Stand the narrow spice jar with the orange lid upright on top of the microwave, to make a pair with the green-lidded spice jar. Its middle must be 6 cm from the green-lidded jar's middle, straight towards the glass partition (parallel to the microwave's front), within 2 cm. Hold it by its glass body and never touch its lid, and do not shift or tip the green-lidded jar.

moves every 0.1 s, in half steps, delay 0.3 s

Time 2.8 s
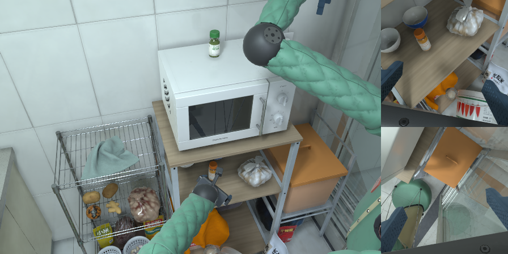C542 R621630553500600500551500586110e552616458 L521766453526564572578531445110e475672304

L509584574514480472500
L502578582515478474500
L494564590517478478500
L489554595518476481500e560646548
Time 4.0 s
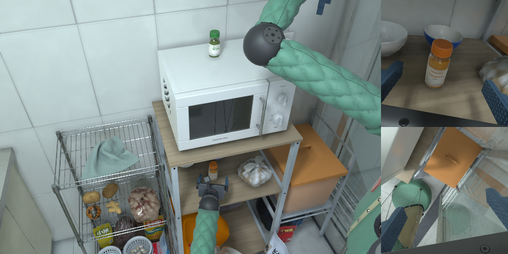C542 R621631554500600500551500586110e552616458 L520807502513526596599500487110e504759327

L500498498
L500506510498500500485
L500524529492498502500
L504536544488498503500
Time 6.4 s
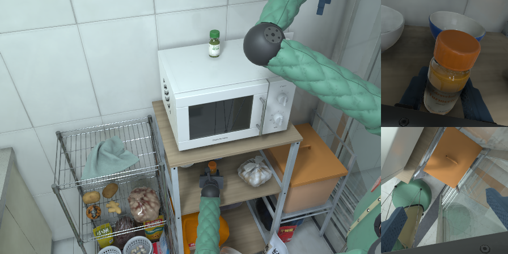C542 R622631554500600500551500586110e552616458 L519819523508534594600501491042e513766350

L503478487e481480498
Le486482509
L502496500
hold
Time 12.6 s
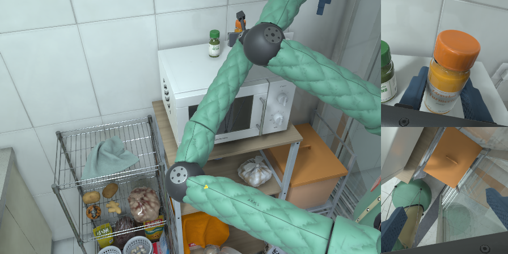C542 R622631554500600500551500586110e552616458 L544653549493534594600500508042e496686396

L498494509502472502500
L496496501500484500500
L499496496
hold
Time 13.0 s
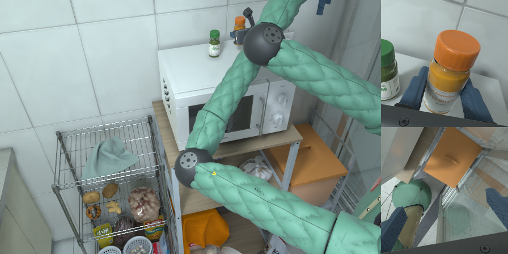C542 R622631554500600500551500586110e552616458 L543653554468534588594500534042e502683406

L501496496
hold
hold
hold
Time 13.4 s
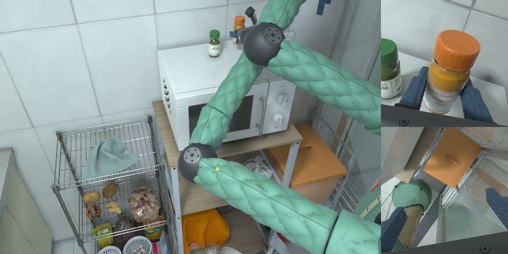C542 R622631554500600500551500586110e552616458 L542653554462534586591500541042e504682408

hold
L499496494
hold
hold
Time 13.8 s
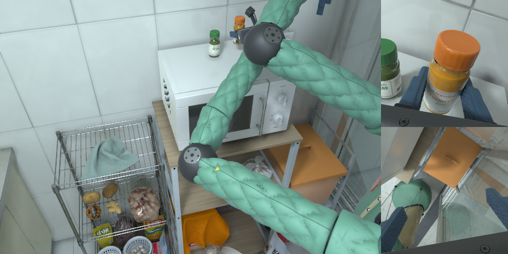C542 R622631554500600500551500586110e552616458 L542653554462534586591500541042e504682408

hold
L490516502
L477534505
L473540506
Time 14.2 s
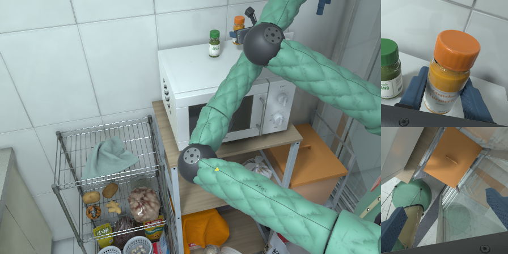C542 R622631554500600500551500586110e552616458 L542653554462534586591500541042e504683408

L476530503
L484526502
L490522500
L492518500
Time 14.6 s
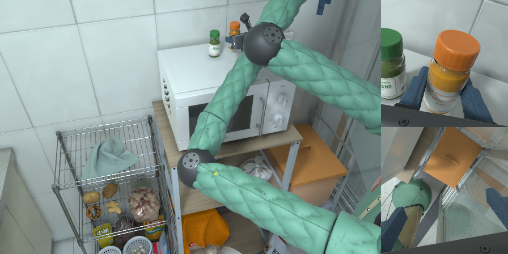C542 R622631554500600500551500586110e552616458 L538660556462534586591500541042e503686406

L491516498
L495508497
hold
hold
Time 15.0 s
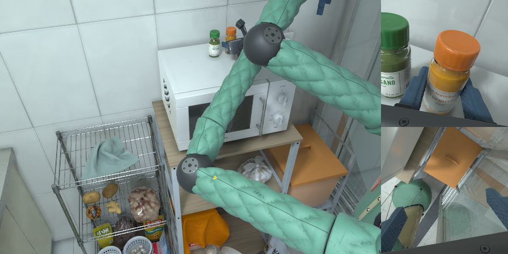C542 R622631554500600500551500586110e552616458 L535665557462534586591500541042e503690405

L502502498500500500510
L502502498500500500508
hold
hold
L503496493
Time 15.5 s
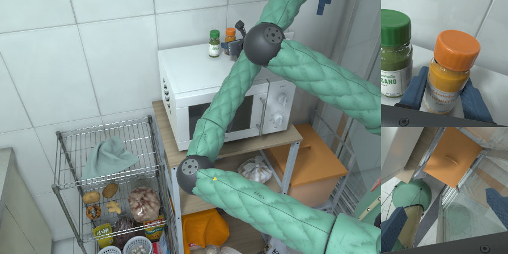C542 R622631554500600500551500586110e552617458 L534665557462534586591500541042e503691405

L510492479
L516490461
L521490448
L525490441e482504473
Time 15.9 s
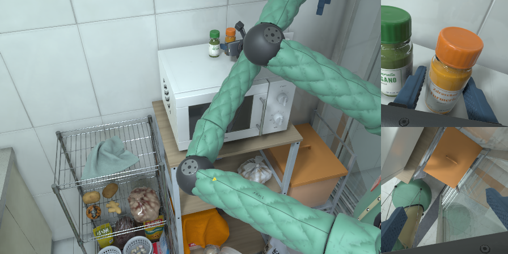C542 R621631554500600500551500586110e552617458 L534666556462534586591500541050e502691404

L532490435
L537488428500500500540
L537490430500500500540
L533490439500500500540
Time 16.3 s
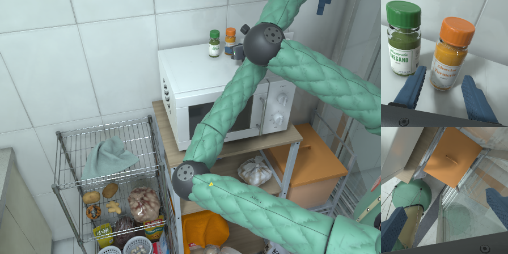C542 R622631554500600500551500586110e552616458 L539665546462534586591500540050e499692400

L520494461500500500540
L509496484498500500523
hold
L502496498500500500500
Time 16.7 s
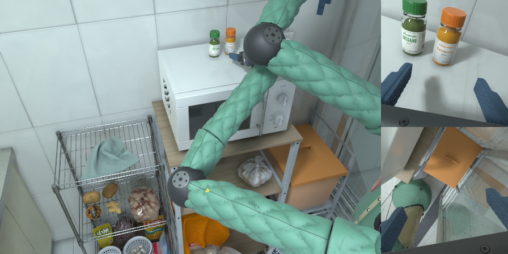C542 R622631554500600500551500586110e552616458 L546663533462534586592500540097e496693395

hold
hold
hold
hold
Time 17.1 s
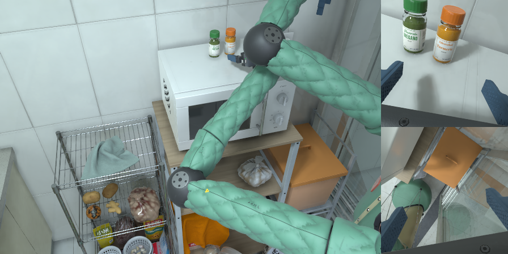C542 R622631554500600500551500586110e552617458 L546664532462534586591500540110e496693395

hold
L502496498
hold
hold
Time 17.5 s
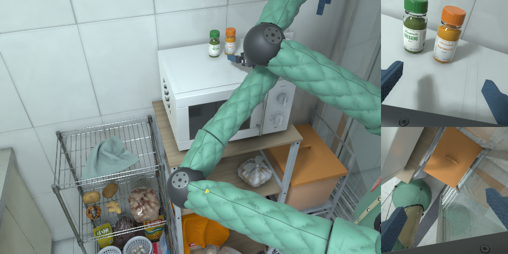C542 R622631554500600500551500586110e552617458 L546664532462534586591500540110e496693395

hold
hold
hold
hold
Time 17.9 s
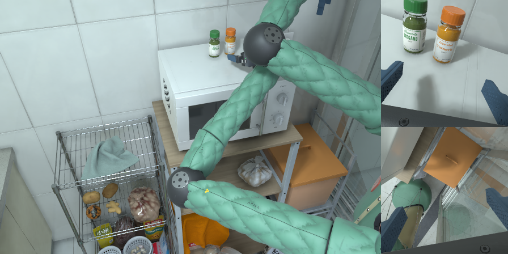C542 R622631554500600500551500586110e552617458 L546664532462534586591500540110e496693395

hold
hold
hold
hold
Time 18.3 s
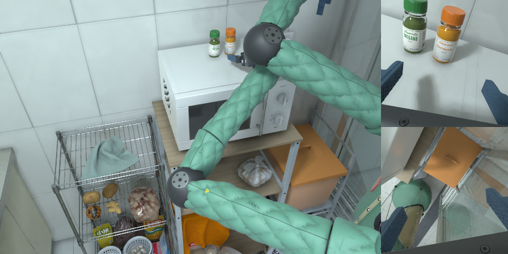C542 R622631554500600500551500586110e552617458 L546664532462534586591500540110e496693395

done
